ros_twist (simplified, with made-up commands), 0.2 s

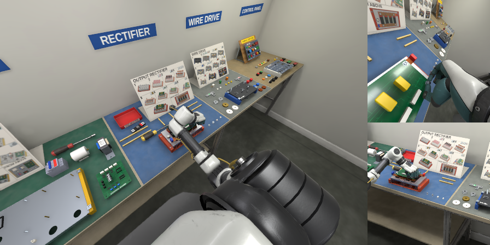R 421 -445 79, 1 -8 -100, 18 -98 8, 2, tips 17 33 106, 19 56 108, 7 44 74, -10 40 66, -21 39 59. Base. Head -39 48. Camera 52 -54 698, 52 -42 -75, -63 -77 0

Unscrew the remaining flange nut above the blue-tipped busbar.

twist: {linear: {x: 0.000, y: 0.000, z: 0.000}, angular: {x: 0.00, y: 0.00, z: 0.00}}
gripper: {position: 0.000}
thumb: {thumb_x: 0.010, thumb_y: 0.048, thumb_z: -0.022}
index: {index_x: 0.010, index_y: -0.042, index_z: -0.023}
middle: {middle_x: 0.000, middle_y: 0.000, middle_z: -0.010}
ring: {ring_x: 0.000, ring_y: 0.000, ring_z: -0.010}
little: {little_x: -0.002, little_y: 0.000, little_z: -0.011}
cmd_vel: {linear: {x: 0.000, y: 0.000}, angular: {z: 0.00}}
head: {pan: 0.00, tilt: 0.00}
